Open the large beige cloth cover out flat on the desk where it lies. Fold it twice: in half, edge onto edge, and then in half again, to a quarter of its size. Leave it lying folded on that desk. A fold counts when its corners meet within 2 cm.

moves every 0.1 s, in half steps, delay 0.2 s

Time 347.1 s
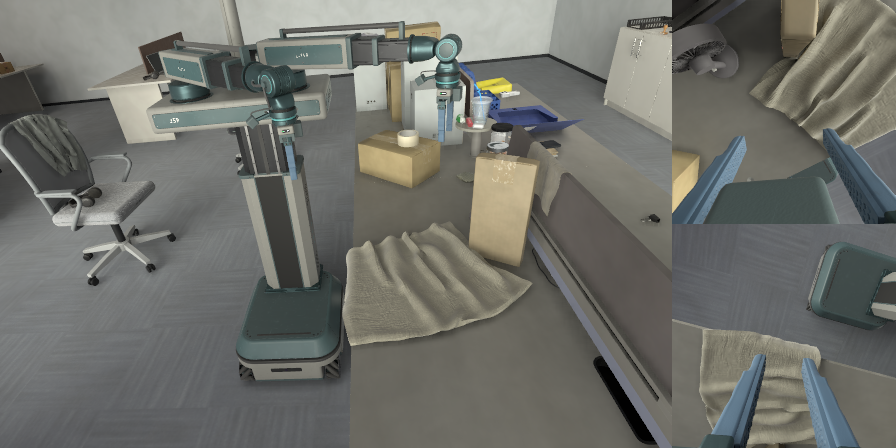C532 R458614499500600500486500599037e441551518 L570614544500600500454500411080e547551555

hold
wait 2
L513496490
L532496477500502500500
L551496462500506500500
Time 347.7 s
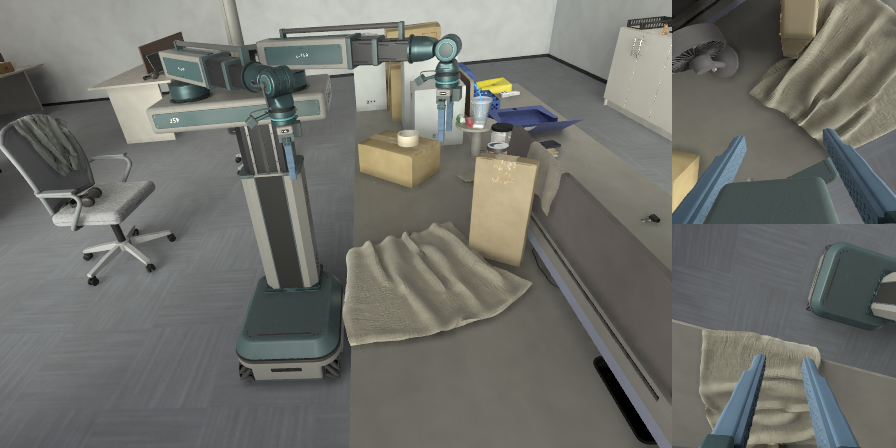C532 R457614499500600500486500599037e441551518 L569614544500600500454500411080e546551555

L562496453500506500500
R498498501 L569496448500506500500
L571496447500508500500
L569496448500508500500
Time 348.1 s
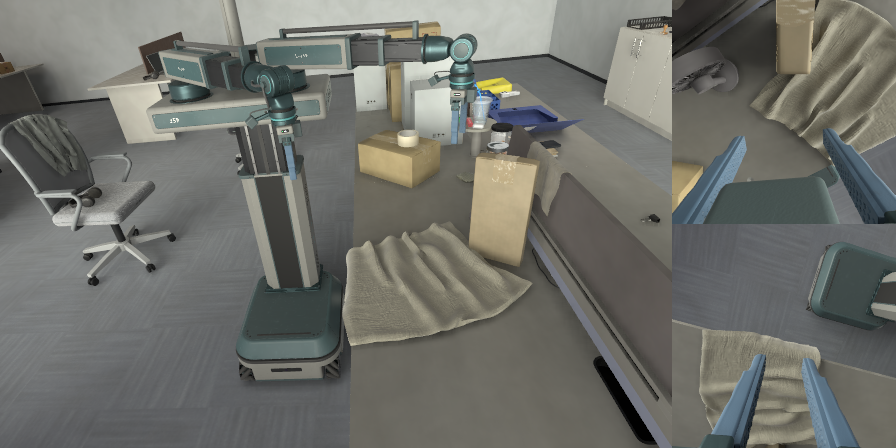C532 R457614499500600500486500599037e441551518 L580614537500600500451500413080e557551548

L568496451499506498500
L563496455499506498500
L556496458500506500500
L543496468500504500500
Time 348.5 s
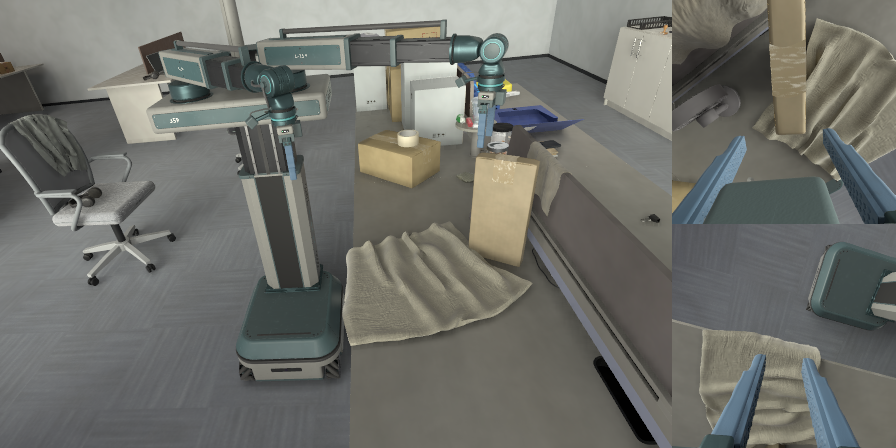C532 R457614499500600500486500599037e441551518 L596614525500600501447500415080e573551537

L530496478
L513494490497502499500
hold
hold
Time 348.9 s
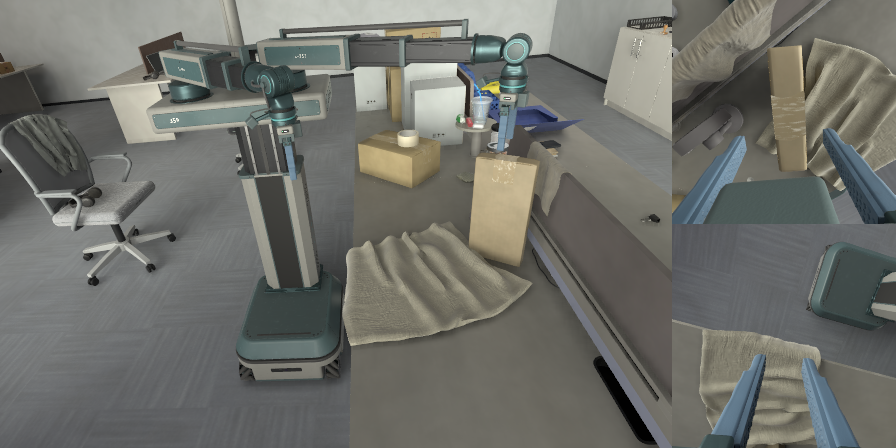C532 R457614499500600500486500599037e440551518 L605614518500600501444500417080e584551530

hold
L498496501
R498506501e502510499 L498504501e501510497
R498522501e502526499 L498520501e501526497
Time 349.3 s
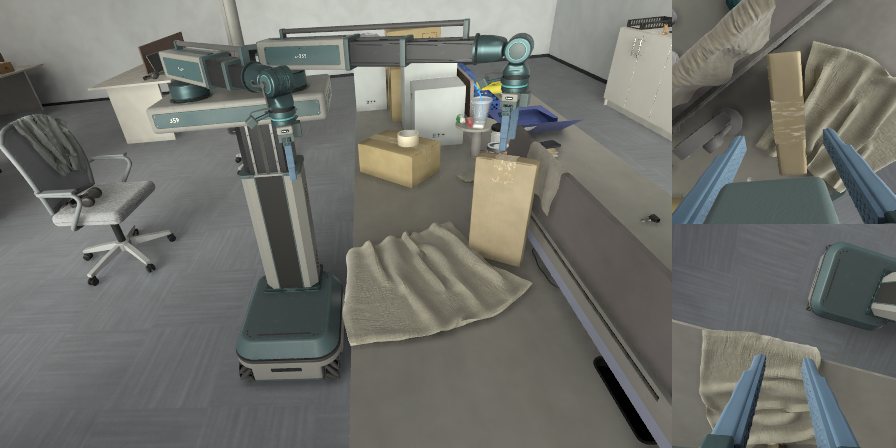C532 R457614499500600500486500599037e440551518 L606614517500600500444500417080e584551530

R498540501e500538500 L498538501e502538499
R499550503e500544500 L498550501e502544499
R499556503e500544500 L499556503e502544499
R496554502e500544500 L497552503e502544499
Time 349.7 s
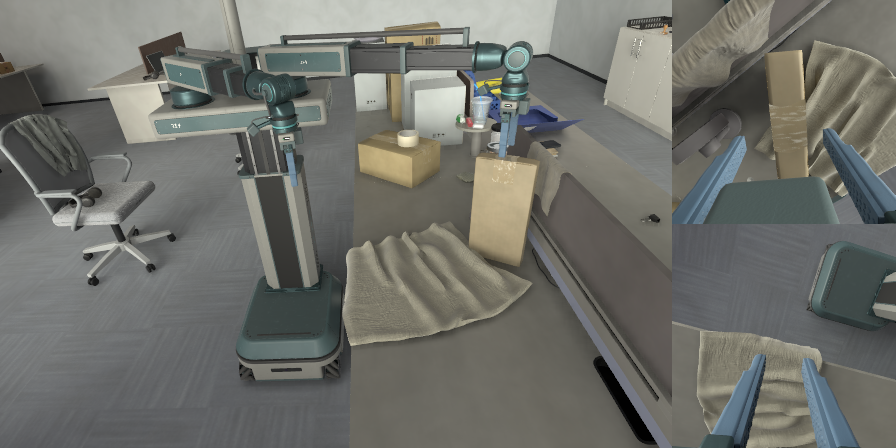C532 R457620499500600500486500599037e441556518 L607620517500600500444500417080e584556530

R496554502e500544500 L496552502e502544499
R498546501e500544500 L498544501e501544497
R499532503e502534499 L498530501e501534497
hold
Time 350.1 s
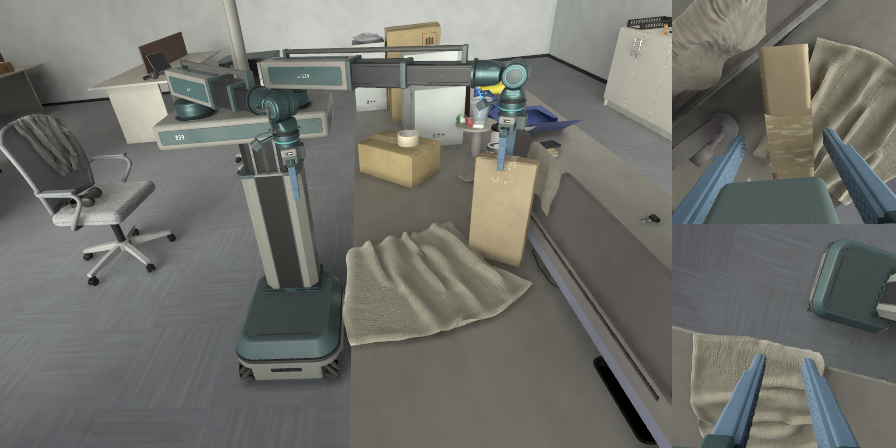C532 R457629499500600500486500599037e440566518 L606629517500600500444500417080e584566530

hold
hold
hold
hold
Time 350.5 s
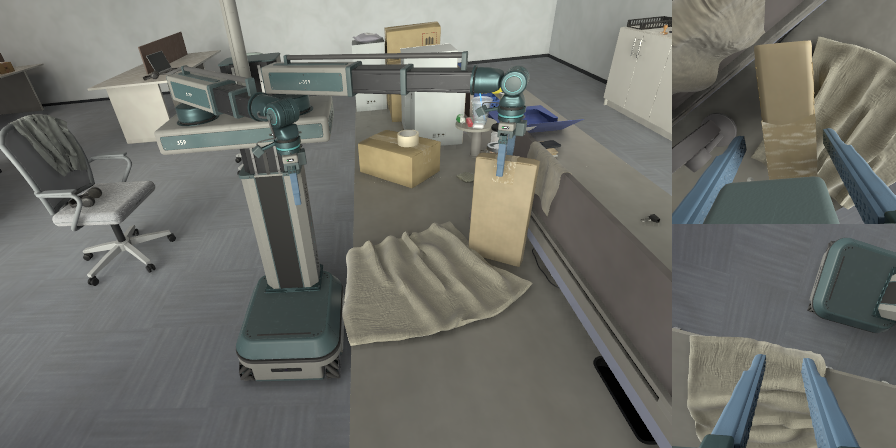C532 R457633499500600500486500599037e440570518 L606633517500600500444500417080e584570530

L499496503500500500494
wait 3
L498496501500500500494
hold
L498496501500500500494
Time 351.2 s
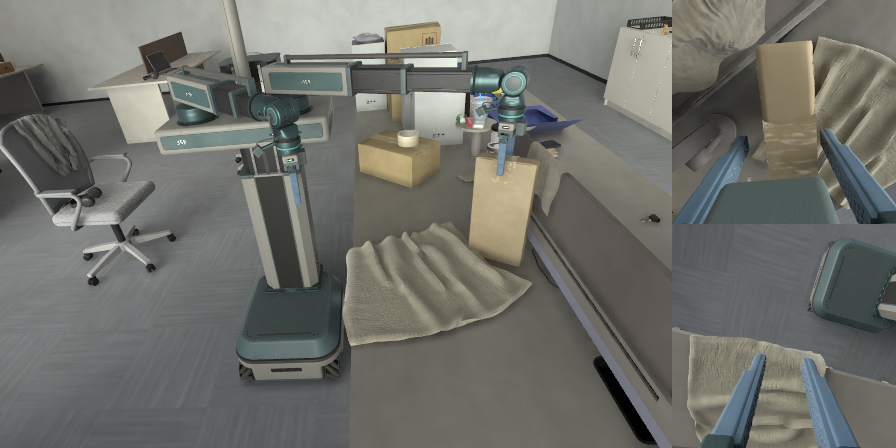C532 R457633499500600500486500599037e441570518 L607633518500600500444500417074e584570530

hold
L496496502500500500494
hold
L498496501500500500494
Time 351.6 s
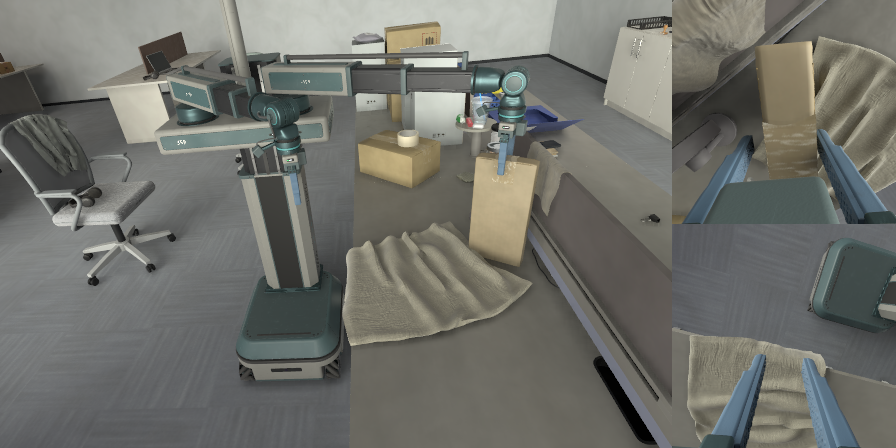C532 R457633499500600500486500599037e441570518 L607633517500600500444500417057e584570530

hold
L499496503499500498494
hold
L499496503500500500494
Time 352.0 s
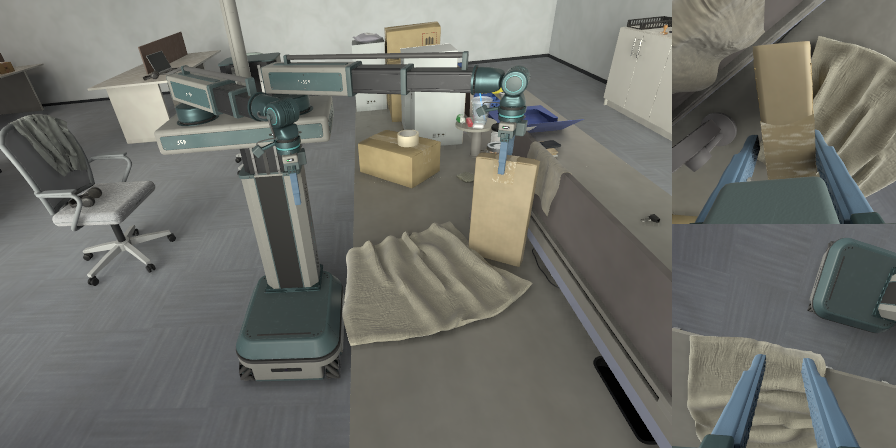C532 R457633499500600500486500599037e441570518 L606633517500600500444500417046e584570530

L498496501
L498496501500500500494
hold
hold
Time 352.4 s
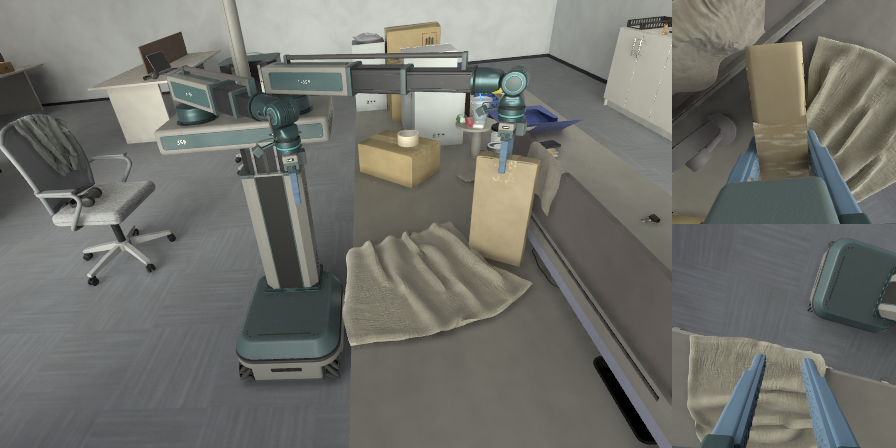C532 R457633499500600500486500599037e441570518 L606633517500600500444500417041e584570530

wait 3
R498494501 L499492503
R498490501 L499490503
L496488502502500499504
L496492502500500500500
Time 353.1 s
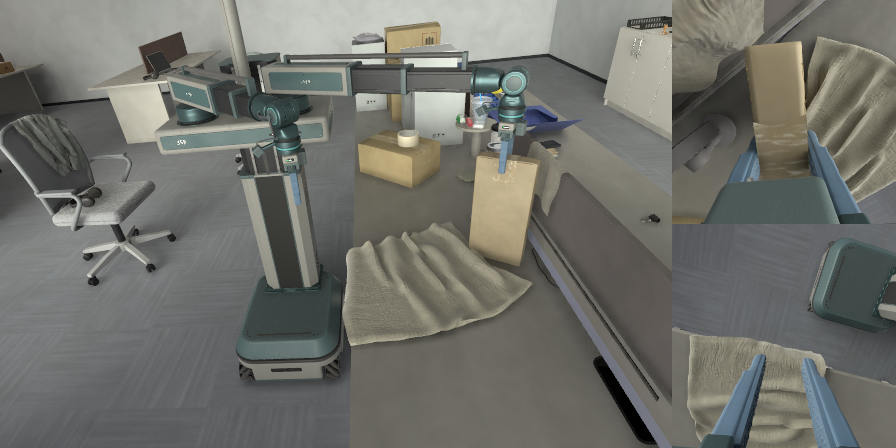C532 R457633499500600500486500599037e441570518 L607633517500600500444500417040e584570530

L496494502
hold
hold
hold
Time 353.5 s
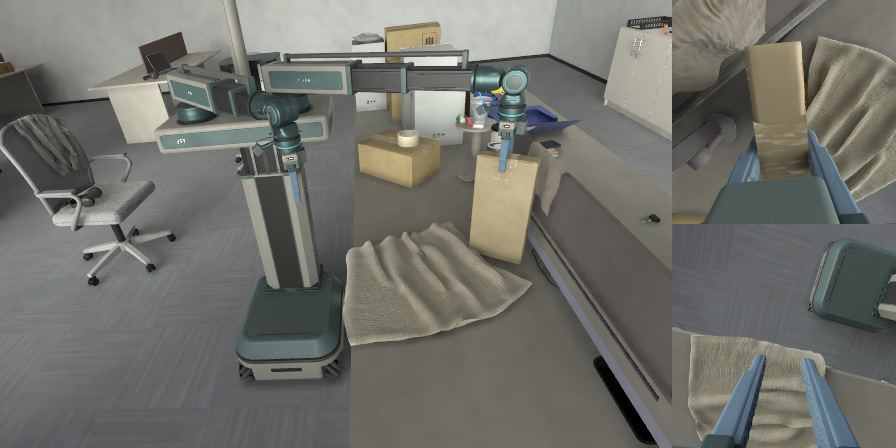C532 R457632499500600500486500599037e440569518 L607632517500600500444500417040e584569530

hold
L501494506499506498500
L503494512499512498500
L508494518500518500500
L511494521500524500500
L516492521500528500500
